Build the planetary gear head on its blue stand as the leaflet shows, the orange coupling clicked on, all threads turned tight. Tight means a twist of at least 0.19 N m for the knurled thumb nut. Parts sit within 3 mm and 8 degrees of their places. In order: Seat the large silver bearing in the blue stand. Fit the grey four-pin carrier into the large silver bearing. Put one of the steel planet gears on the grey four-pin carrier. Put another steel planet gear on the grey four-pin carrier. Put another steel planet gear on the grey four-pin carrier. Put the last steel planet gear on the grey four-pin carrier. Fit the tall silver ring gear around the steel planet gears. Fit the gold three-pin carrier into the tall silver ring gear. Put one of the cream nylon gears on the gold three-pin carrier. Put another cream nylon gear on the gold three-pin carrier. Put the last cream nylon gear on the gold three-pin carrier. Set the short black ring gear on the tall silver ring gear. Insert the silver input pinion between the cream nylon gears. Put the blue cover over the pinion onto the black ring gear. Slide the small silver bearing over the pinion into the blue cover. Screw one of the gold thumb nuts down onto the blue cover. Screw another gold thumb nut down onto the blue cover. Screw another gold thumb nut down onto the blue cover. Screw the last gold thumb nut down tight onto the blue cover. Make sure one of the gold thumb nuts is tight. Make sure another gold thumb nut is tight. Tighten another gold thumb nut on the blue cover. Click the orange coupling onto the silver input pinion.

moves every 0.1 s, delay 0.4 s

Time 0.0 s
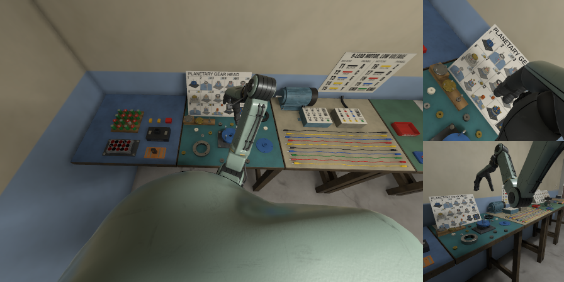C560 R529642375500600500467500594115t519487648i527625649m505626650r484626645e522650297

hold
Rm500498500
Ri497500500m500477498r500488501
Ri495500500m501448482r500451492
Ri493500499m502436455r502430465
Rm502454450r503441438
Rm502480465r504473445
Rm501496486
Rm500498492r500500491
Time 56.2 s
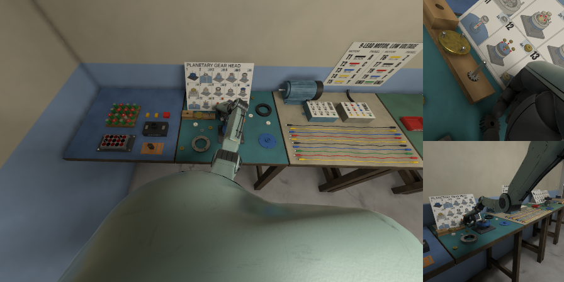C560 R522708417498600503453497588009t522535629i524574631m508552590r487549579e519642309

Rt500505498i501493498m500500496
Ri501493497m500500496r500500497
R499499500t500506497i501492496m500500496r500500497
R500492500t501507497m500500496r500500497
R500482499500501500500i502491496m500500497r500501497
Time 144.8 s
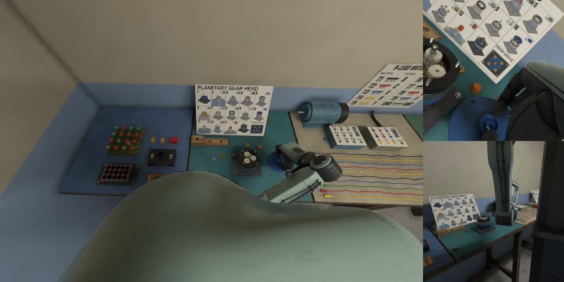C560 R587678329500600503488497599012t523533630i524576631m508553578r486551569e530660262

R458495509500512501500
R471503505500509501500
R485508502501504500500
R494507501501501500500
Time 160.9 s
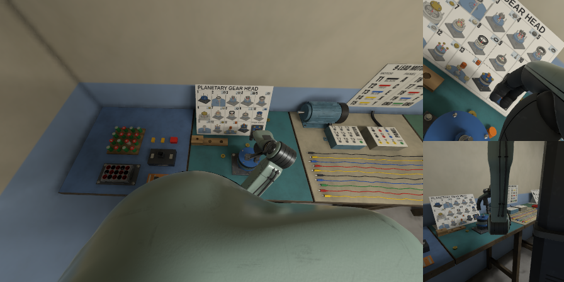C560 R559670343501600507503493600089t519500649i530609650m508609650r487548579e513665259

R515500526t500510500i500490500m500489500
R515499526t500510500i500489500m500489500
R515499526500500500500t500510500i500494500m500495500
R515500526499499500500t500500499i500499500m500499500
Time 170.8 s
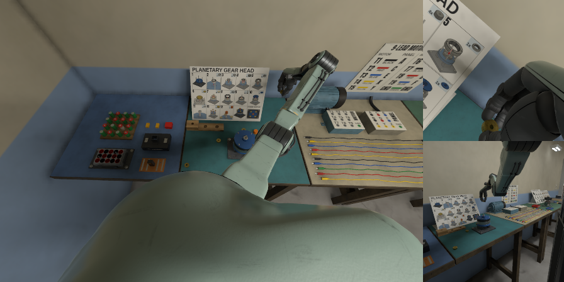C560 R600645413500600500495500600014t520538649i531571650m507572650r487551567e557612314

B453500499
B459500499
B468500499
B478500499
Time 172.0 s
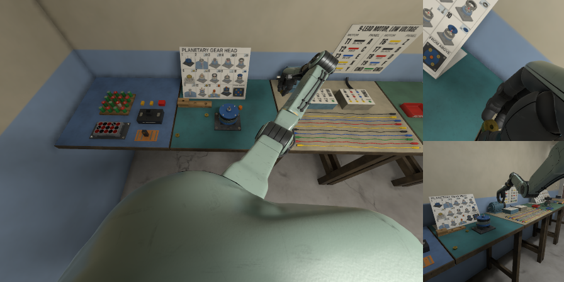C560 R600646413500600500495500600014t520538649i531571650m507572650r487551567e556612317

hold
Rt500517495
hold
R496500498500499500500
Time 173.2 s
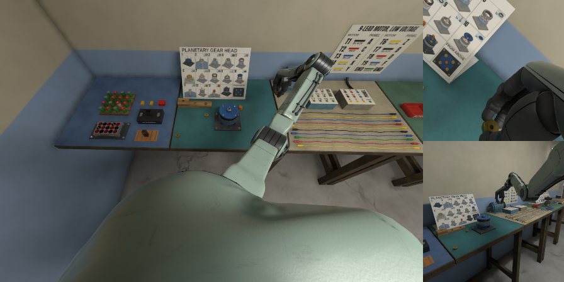C560 R588646410501600501482499598014t519538649i530571650m507572650r487551567e550621315

R451505486499485501500
R451505486499485501500
R451506486499485501500
R451507486499485501500
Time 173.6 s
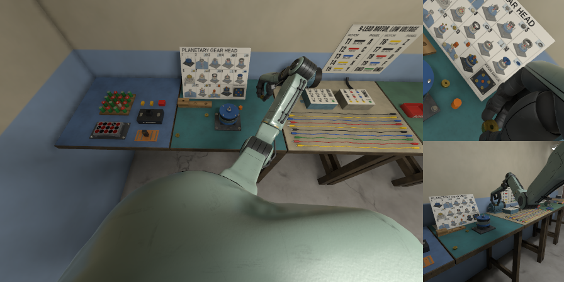C560 R570648404501600501464500593014t519538649i530571650m507572650r487551567e544628313

R452507487499485501500
R453508487499485501500
R455510487499486501500
R463510490500488501500
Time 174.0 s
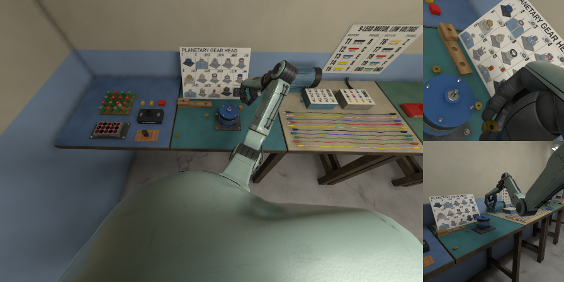C560 R549650398501600501443500583014t519538649i530571650m507572650r487551567e535636310

R476510493499492501500
R488507497
R496503499500499501500
hold
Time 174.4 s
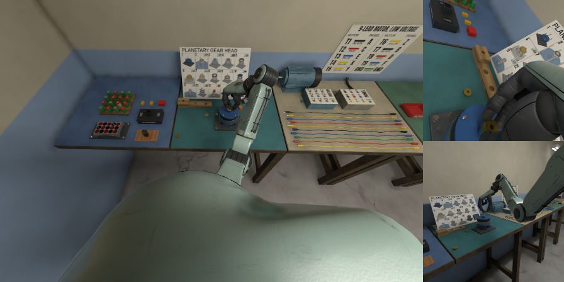C560 R528654393501600501427500568014t519538649i530571650m507572650r487551567e526641308

hold
hold
R501504500499500503500
R502509500499500505500
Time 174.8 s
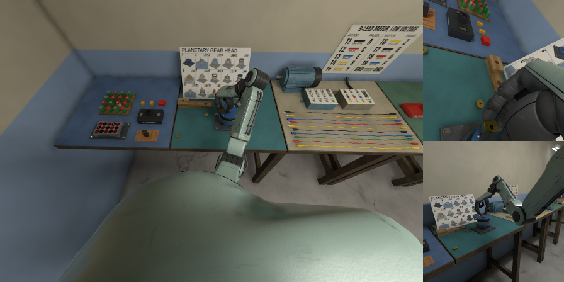C560 R521657391500600500422500563014t519538649i530571650m507572650r487551567e523643306

R502510500499500504500
R500510500
R500508500
R500505500
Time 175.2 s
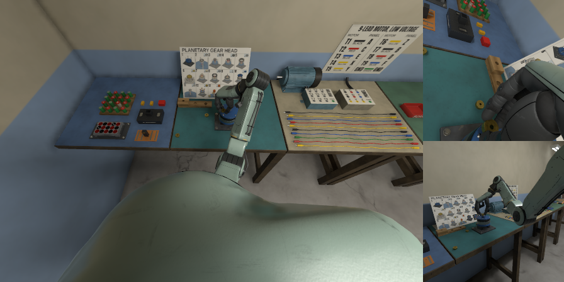C560 R522657391498600500422498562014t519538649i530571650m507572650r487551567e524643306

R500503500
R500503500
hold
hold
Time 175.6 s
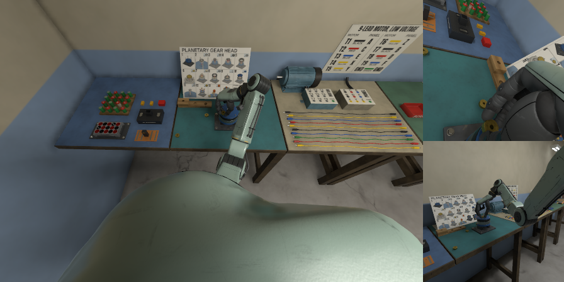C560 R522662391494600499422496562014t519538649i530571650m507572650r487551567e524644305

Rt501513496i499493497m500494497
R500501500t500505499i500498499m500498499
Rt500499500i500501500m500501500
R499501498500500499500
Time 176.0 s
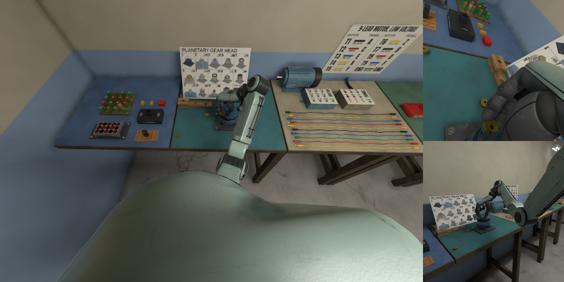C560 R522663391494600499422496562015t519538649i531571650m507572649r487551567e524644305

R496501486501500497500t500499500i499501500m500501500
R496501478501500495500m500501500
R509500497500500496500t500497500i500503500m500499499
R522499522t500496500i500504500m500496497
R512500529m500493496
R493501521m500496498
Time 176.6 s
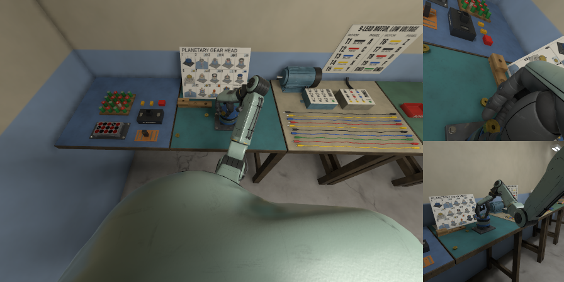C560 R521663387497600500422498563021t519536649i530572650m507580652r487551567e521648300

R477501495i499496499m500499500
R471499471t500501500i500501500m500500501r500498505
R488498467t504504500r500499506
R510499480t504507499r500499506
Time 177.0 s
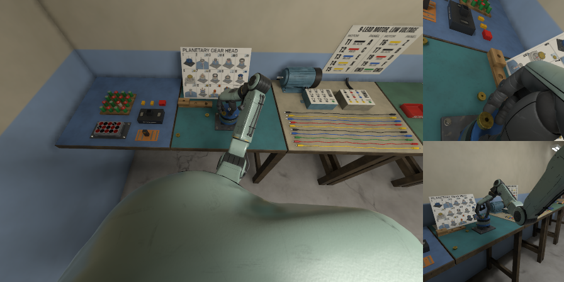C560 R525663394500600500422500562027t519533649i531580651m507578649r487551567e524643307

R527501508t501502499m501500500r500499506
R530502530r500498505
R513501532
R491500519i499495499m499496499
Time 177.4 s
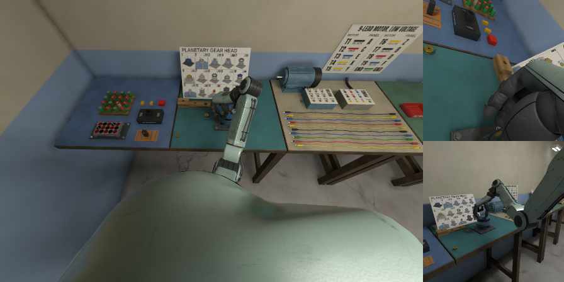C560 R518663386501600501422500563025t519533649i530578650m507577649r487550572e521649301

R475499493
R472498471r500500501
R488499469t505504500m500501500
R510500481t504506500
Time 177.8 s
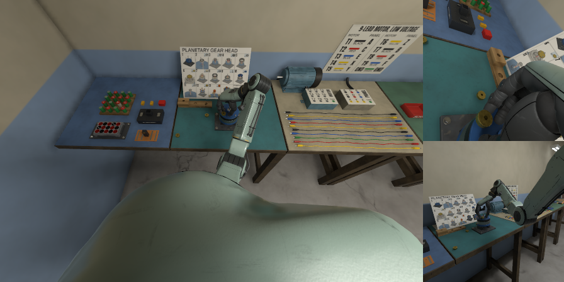C560 R525663393499600499422500562026t519534648i531581651m508578650r487548577e524643306

R526501507t501502500r500500501
R529501529
R513501532m499492498
R491500520m500495499
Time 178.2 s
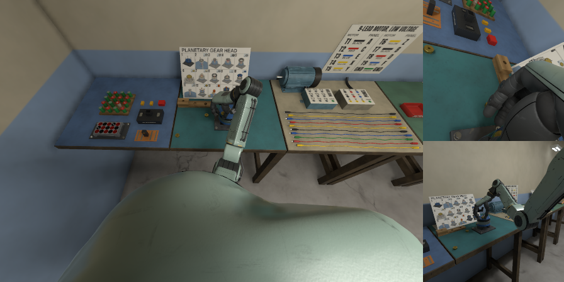C560 R518663386500600501422500563025t519534649i530578650m508578650r487548578e521649301

R475499494m500499500
R472499471
R488499467
R509499480t505507499
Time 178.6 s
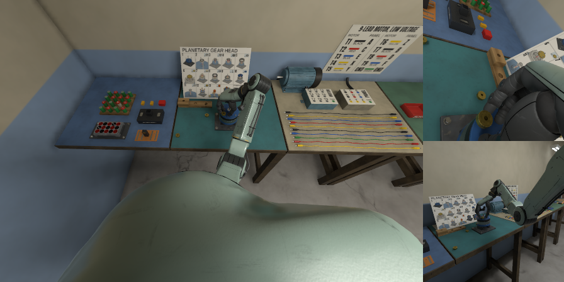C560 R524664395499600499422500562024t520535649i531579650m508578650r487548579e523642307

R526501507t501502500
R529502530
R513501533t499499500
R492500520m500496499
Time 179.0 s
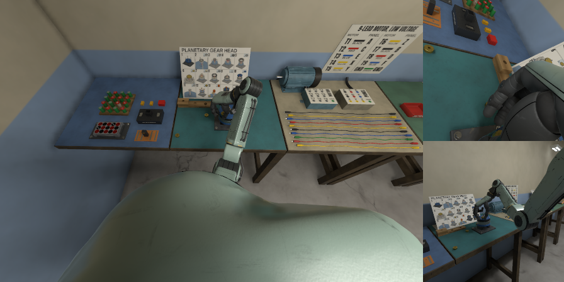C560 R518663386500600501422500563024t519534649i531578650m508577650r487548579e521649301

R475499493
R471499471
R488499468t506504500
R510499481t506508499
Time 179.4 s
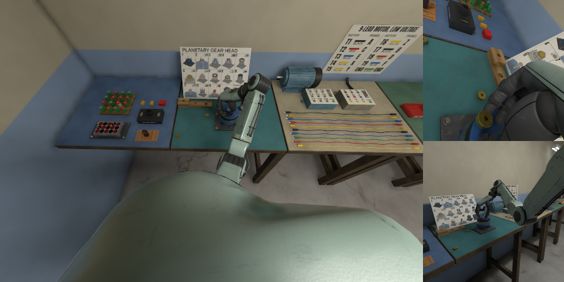C560 R525664394499600499422500562025t520535649i531580650m508578650r487548579e524643306

R526501507t501502500
R529502529
R513501532
R492500520
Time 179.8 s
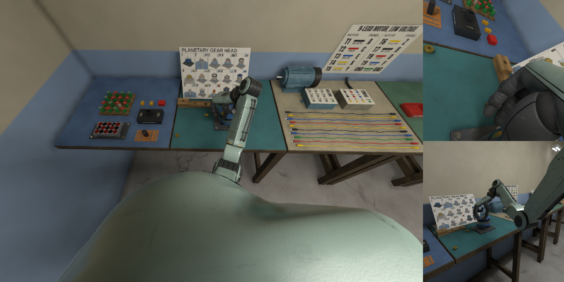C560 R518663386500600501422500563025t519534649i531578650m508577650r487548579e521649301

R475499493i500497499
R471499471
R488499468
R510500480t505507499i500501500
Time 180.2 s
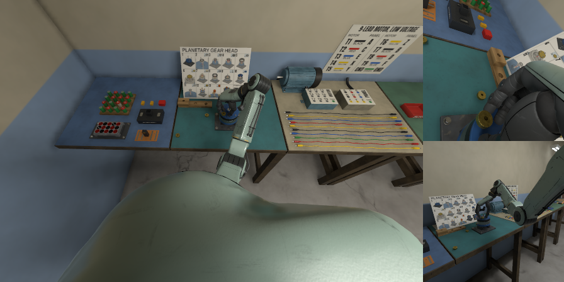C560 R525664394499600499422500562025t520535649i531580650m508578650r487548579e524643306

R526501507t501502500
R529501530
R514501532
R491501520i499496500
